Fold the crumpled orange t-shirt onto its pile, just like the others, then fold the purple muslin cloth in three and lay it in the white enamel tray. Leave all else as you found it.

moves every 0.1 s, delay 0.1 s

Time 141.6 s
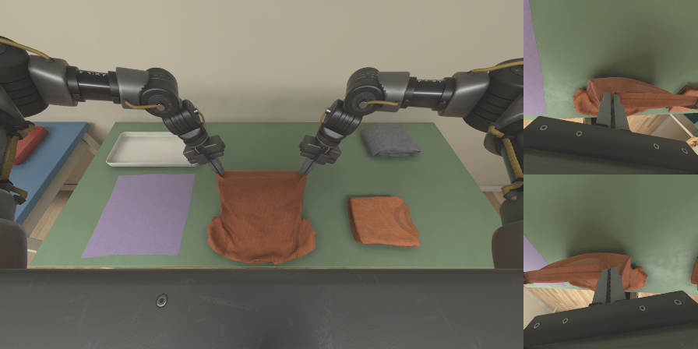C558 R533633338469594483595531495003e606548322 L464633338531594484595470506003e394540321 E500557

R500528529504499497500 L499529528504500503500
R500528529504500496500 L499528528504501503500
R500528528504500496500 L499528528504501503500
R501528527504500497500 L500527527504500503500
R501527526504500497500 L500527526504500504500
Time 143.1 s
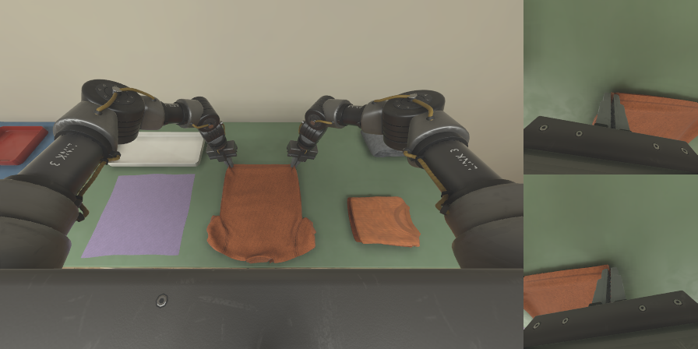C558 R533668370482598499598518500003e578567328 L464668369518598499598482501003e422563328 E500557

hold
L500500500
hold
R500500500
R500500500500500500540
hold
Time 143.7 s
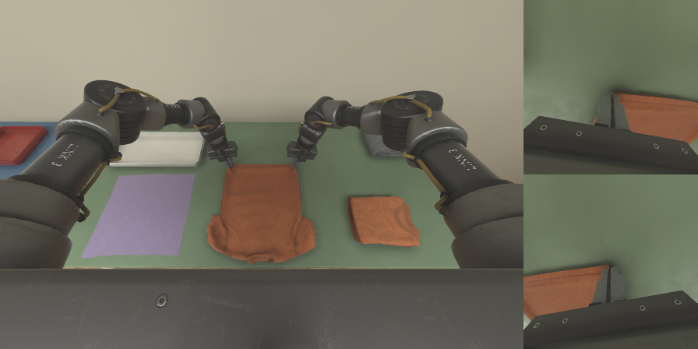C558 R533668370482598500598518500003e578568328 L464668370518598500598482501003e422563328 E500557

R501501500
hold
R500501499
R500500499
R502498500
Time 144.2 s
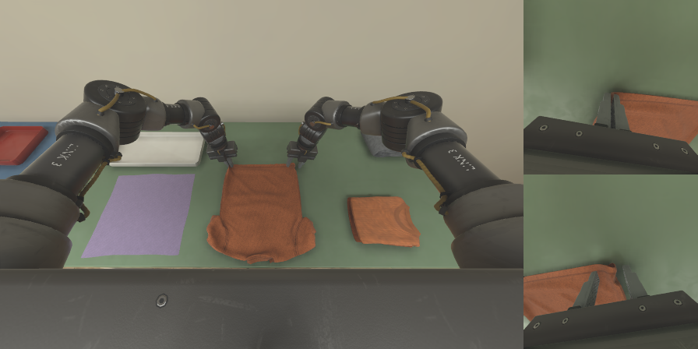C558 R533669370482598500598518500043e578568328 L464668370517598500598483501003e422563328 E500557

R504491500
R506484500
R508479500
R506478498
R501480496
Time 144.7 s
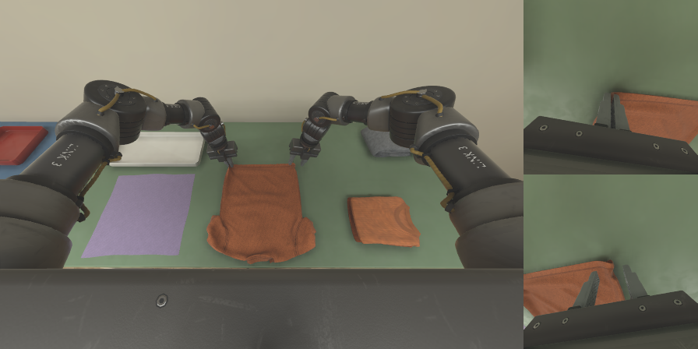C558 R535663370482598500598518500043e582564328 L464668370517598500598483501003e422563328 E500557

R493484491500499501500e507486501
R486486485500500502500
R480488478
R473488471500500501500
R468488466500499502500
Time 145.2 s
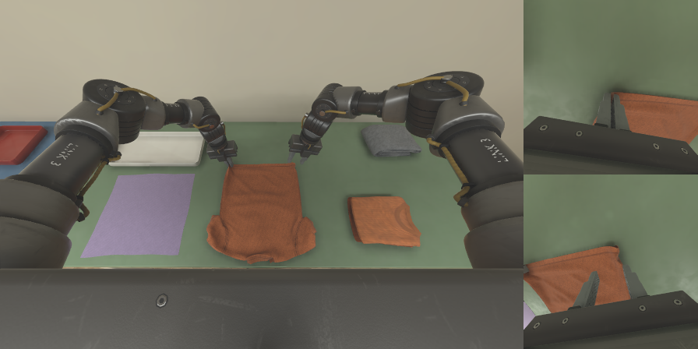C558 R531654364481598500598519500043e586557328 L464668370517598500598483501003e422563328 E500557

R466489463
R464490461499500502500
R461492459
R461494459500500502500
R461495460
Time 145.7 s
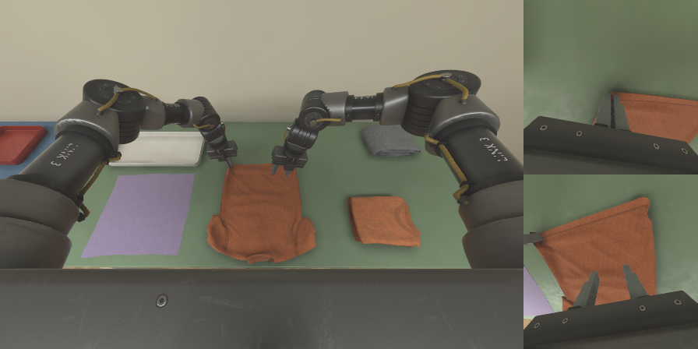C558 R513649345478598500598522501043e583557329 L464668370517598500598483501003e422563328 E500557

R464496463499500502500
R465498465e472503503
R468499468500500501500
R468500469500500501500
R468501470
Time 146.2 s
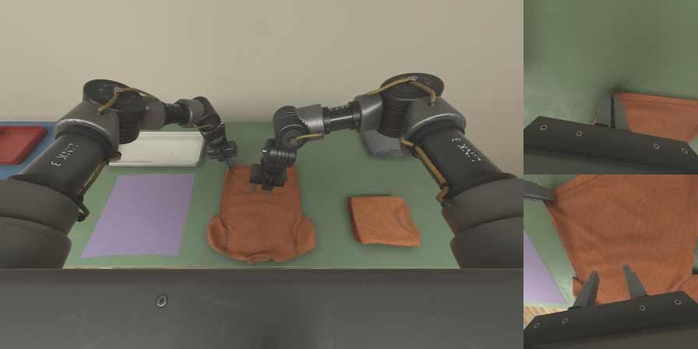C558 R495647326475597500597525501043e569560331 L464668370517598500598483501003e422563328 E500557

R468501470500500502500
R468502470
R468503471500500501500
R467504471500500501500
R466504471500500502500
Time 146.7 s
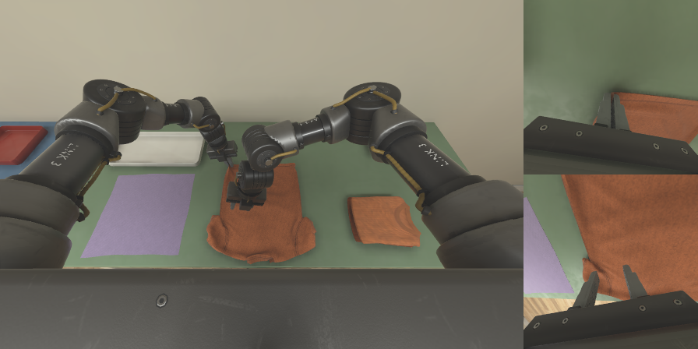C558 R479648310473596500596527501043e552564329 L464668370517598500598483501003e422563328 E500557

R467505471
R467506471
R469507474500500501500e464505488
R476506480e474505490 Le501496500
R485504487500500501500
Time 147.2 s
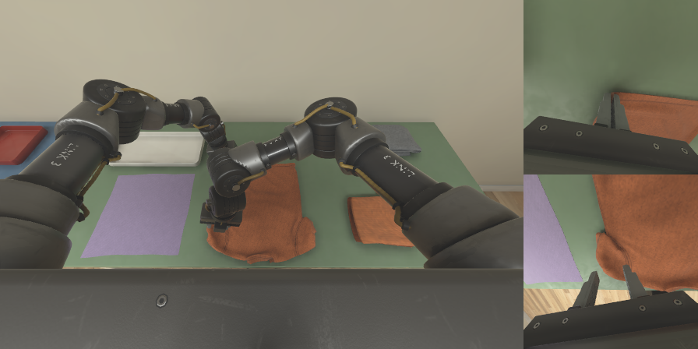C558 R461651296471596500596529501043e533569324 L464668370517598500598483501003e422563328 E500557

R494502494
R499500498
L500500500
R500500500
hold
